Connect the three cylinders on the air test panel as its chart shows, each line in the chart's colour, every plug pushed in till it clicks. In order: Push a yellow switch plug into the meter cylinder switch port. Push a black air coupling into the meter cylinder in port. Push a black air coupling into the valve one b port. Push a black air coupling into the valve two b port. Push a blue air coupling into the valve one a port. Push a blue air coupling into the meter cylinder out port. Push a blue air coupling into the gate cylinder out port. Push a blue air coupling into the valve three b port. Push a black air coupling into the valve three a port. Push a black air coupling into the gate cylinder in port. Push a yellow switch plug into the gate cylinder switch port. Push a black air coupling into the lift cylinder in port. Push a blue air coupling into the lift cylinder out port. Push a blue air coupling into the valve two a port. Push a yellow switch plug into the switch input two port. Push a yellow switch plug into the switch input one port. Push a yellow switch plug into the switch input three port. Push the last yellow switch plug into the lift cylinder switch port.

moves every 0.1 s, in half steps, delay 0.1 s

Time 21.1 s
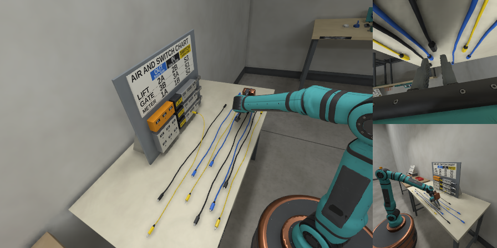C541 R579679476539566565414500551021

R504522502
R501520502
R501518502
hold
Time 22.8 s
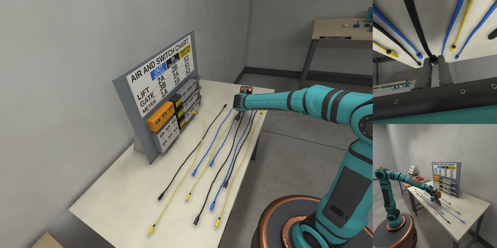C541 R572674478527565571407501536013

R408486503501436502500
R410490499500436502500
R417492498500440502500
R428492497500446502500
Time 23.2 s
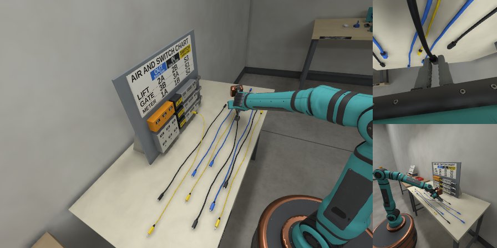C541 R556672479498566575400501497013

R436492499500452502500
R443492499500458502500
R449492498500464502500
R453494496501466503500
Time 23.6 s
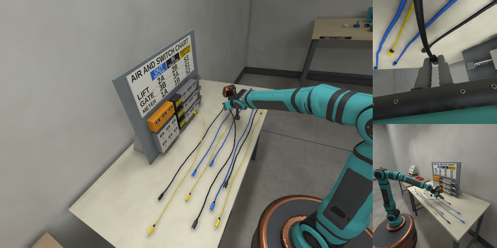C541 R544671479476566571405500468013

R455494496502468501500
R454494495500466500500
R453492495500466500500
R452492496499464502500
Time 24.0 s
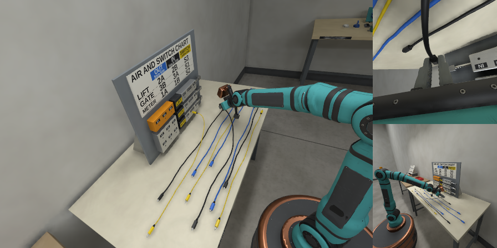C541 R535670478462566565414500449013

R444492495499458502500
R429492493500448500500
R412492497502444501500
R400498508501448501500
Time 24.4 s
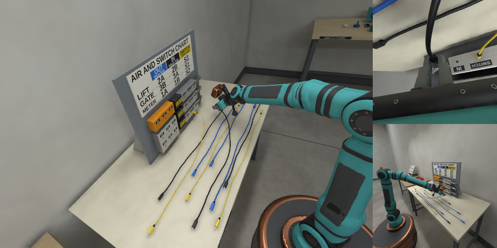C541 R524669478445566551432501427013

R402502520500462503500
R415508529500478503500
R441506523
R469502511
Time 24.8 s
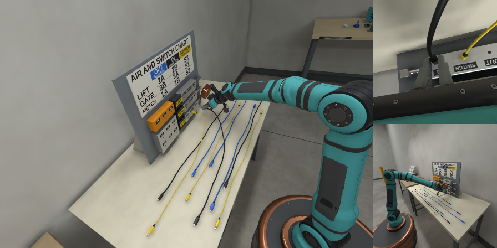C541 R506670482435565538449500414013

hold
hold
R502498499
hold
hold
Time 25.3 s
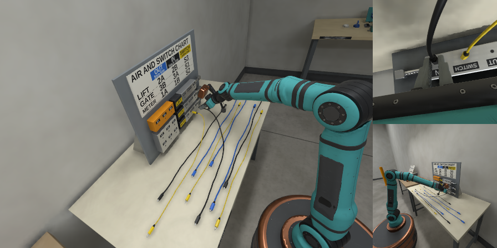C541 R504671483434565538450500414013

hold
R498498501
R495498503499498498500
R491498505
R489496504
R490496503
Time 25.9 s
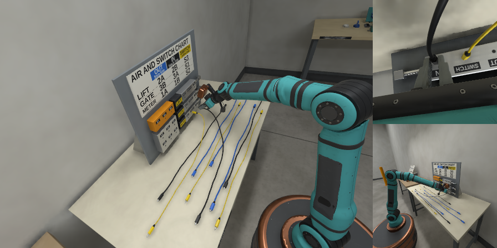C541 R503671484435566537450500413013

R490496503
R489496504
R487496505
R486496508
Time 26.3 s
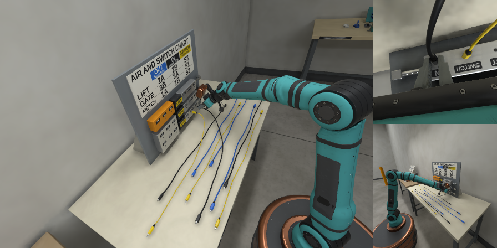C541 R501671485435566537450500413013

R486496508
R488496507
R493496504504502502500
hold
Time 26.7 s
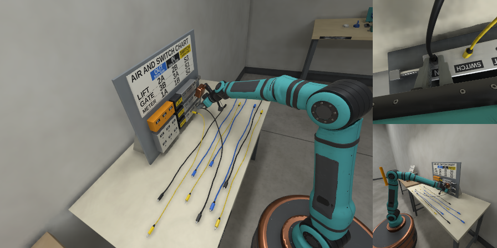C541 R500671486435567536451499413013

hold
hold
R497496502
R502496499502500503515
R502496499502500503508
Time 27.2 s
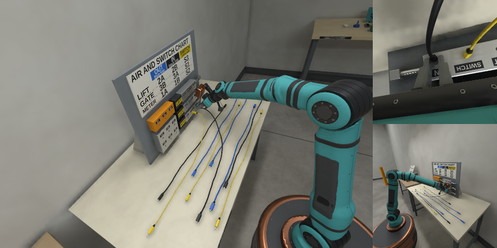C541 R500671486435567537450500413013

R506496494
R517480486
R535462473
R549444449502494499500
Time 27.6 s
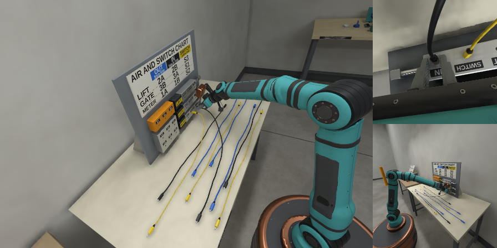C541 R501670485434566537450500413021

R554438421500484500500
R537452390500470500500
R512472367500460500500
R493490356500452500500
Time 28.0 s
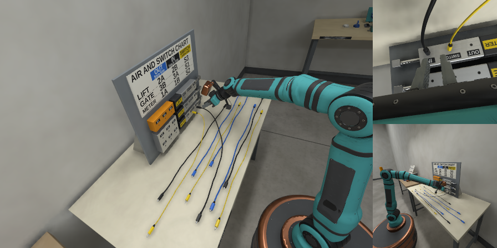C541 R510660472431565532458500409021

R486496351500448500500
R487498350498446501500
R487498348498448498500
R488498348498448498500
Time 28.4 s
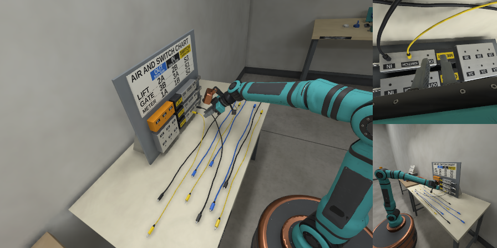C541 R508659446425565510488501401021

R488498348498446500500
R490498349498446500500
R489498347498446500500
R489498348498446500500
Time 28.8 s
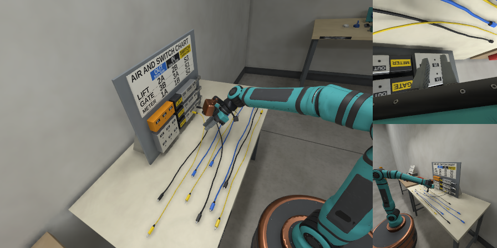C541 R506659418426566485521501402021

R491498349498446499500
R492500351498446499500
R494498350498448499500
R495498350497448501500
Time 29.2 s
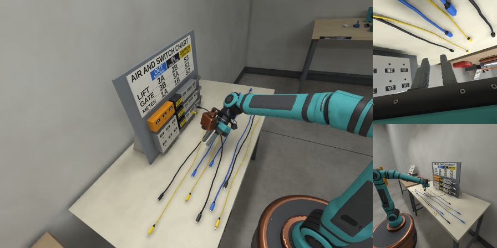C541 R504660391435566462552501414021

R496498352497448500500
R497496356499446502500
R496498363499450499500
R496498383499458498500
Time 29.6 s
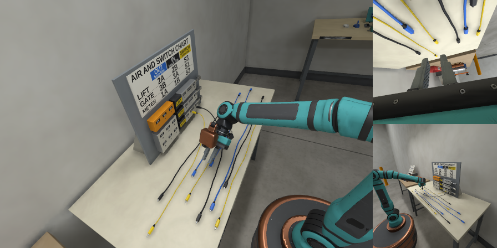C541 R503659364451566443576501435021

R499498410497466500500
R500498448498480501500
R501498477
hold
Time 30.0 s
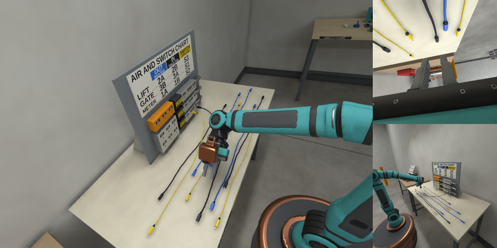C541 R502659346465566433589500454021

hold
hold
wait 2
R502500499
hold
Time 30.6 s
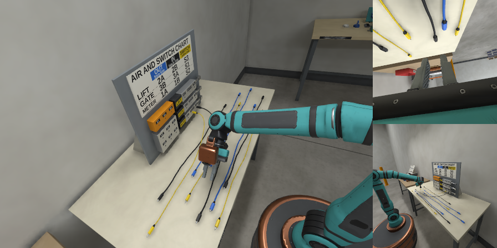C541 R502659345465565433589500454021

hold
hold
R491510478
R479524455500502500500
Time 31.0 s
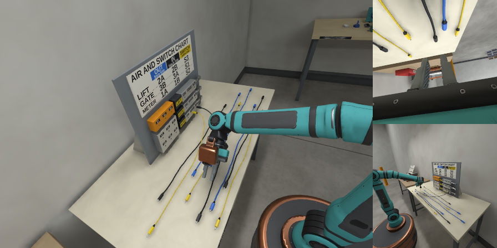C541 R502660345465565433589500454021

R466544425500504500500
R460554408500504500500
R457562401500504500500
R458564409500504500500
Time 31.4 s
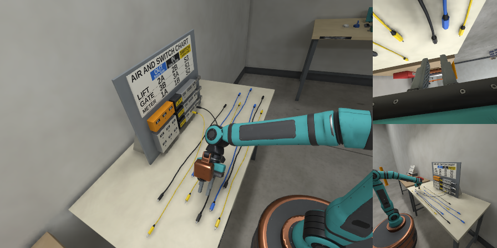C541 R495668331465566433588500453021

R469560433
R481556456
R490542478
R496534489
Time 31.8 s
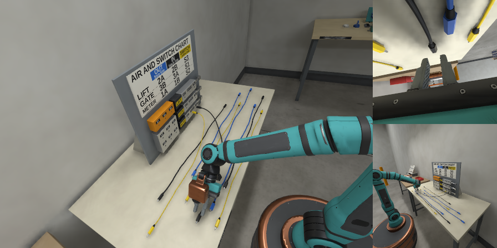C541 R489680320464566434588499452021

R500526496
R500522496
R501514497
hold
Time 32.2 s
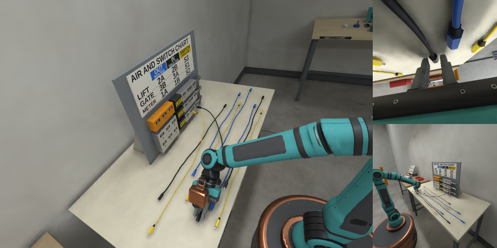C541 R489685319464565434587500452021

hold
R502498499500500500478
hold
hold
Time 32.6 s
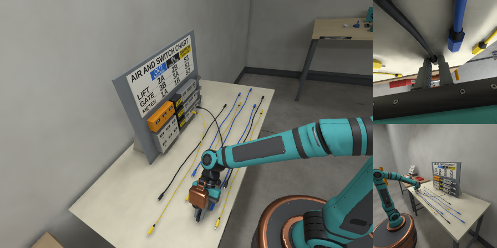C541 R489685319464565434587500452014

hold
R503494501
R499472503500502500500
R497448511501508502500
R489432538501524502500
R479434568500542500500
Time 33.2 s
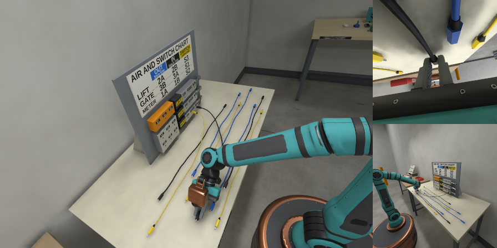C541 R489681319462566434587500450013

R472454594500556500500
R468476604500562500500
R467488610501564501500
R467490611501566501500
